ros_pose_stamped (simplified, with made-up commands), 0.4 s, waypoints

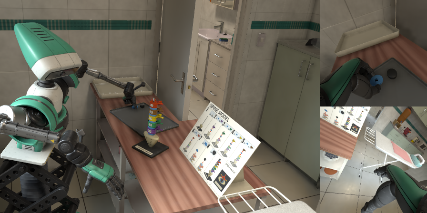R 370 -456 227, 0 0 -100, 100 0 0, 96, tips 15 -12 123, 21 106 124, 4 106 125, -13 107 122, -28 104 102. L 422 686 26, 33 15 -93, 41 -91 0, 14, tips 16 -27 124, 15 -68 125, 6 -43 65, -10 -40 58, -21 -40 53. Base. Camera 495 -1348 958, 5 91 -41, 100 -2 7
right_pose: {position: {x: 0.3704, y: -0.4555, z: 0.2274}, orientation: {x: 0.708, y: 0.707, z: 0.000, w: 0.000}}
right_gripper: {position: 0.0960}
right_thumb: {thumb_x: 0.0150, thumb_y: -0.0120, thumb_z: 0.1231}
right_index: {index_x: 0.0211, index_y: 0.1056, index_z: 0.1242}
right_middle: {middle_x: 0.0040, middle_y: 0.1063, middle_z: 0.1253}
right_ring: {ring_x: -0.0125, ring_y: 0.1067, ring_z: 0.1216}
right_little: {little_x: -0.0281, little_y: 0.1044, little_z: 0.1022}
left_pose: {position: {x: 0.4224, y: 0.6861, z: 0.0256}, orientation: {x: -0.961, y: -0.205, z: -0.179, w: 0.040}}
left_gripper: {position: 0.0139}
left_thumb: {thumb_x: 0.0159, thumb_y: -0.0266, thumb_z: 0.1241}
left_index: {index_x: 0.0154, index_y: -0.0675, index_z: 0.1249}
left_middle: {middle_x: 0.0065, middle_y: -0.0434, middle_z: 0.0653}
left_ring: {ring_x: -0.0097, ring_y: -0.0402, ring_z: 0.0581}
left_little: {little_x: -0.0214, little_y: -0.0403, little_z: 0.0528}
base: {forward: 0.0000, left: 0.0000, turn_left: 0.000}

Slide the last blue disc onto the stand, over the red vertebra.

right_pose: {position: {x: 0.3702, y: -0.4560, z: 0.2274}, orientation: {x: 0.708, y: 0.707, z: 0.000, w: 0.000}}
left_pose: {position: {x: 0.4314, y: 0.6432, z: 0.1025}, orientation: {x: -0.974, y: -0.133, z: -0.182, w: 0.027}}
left_gripper: {position: 0.0005}
left_thumb: {thumb_x: 0.0159, thumb_y: -0.0296, thumb_z: 0.1241}
left_index: {index_x: 0.0154, index_y: -0.0655, index_z: 0.1249}
left_middle: {middle_x: 0.0065, middle_y: -0.0437, middle_z: 0.0669}
left_ring: {ring_x: -0.0097, ring_y: -0.0417, ring_z: 0.0582}
left_little: {little_x: -0.0216, little_y: -0.0408, little_z: 0.0531}
